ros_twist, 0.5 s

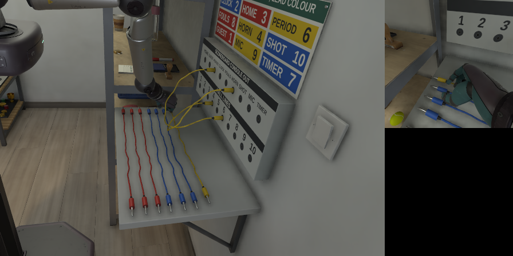R 579 282 47, -2 55 -83, 100 4 0, 13, tips 15 27 124, 15 67 125, 7 43 74, -10 40 66, -22 39 60. Base. Camera 350 -807 607, 28 81 -51, 96 -25 13

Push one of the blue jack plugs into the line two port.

twist: {linear: {x: 0.004, y: 0.005, z: -0.007}, angular: {x: 0.02, y: 0.00, z: -0.03}}
gripper: {position: 0.013}
thumb: {thumb_x: 0.000, thumb_y: 0.000, thumb_z: 0.000}
index: {index_x: 0.000, index_y: 0.000, index_z: 0.000}
middle: {middle_x: 0.000, middle_y: 0.000, middle_z: 0.000}
ring: {ring_x: 0.000, ring_y: 0.000, ring_z: 0.000}
little: {little_x: 0.000, little_y: 0.000, little_z: 0.000}
cmd_vel: {linear: {x: 0.000, y: 0.000}, angular: {z: 0.000}}
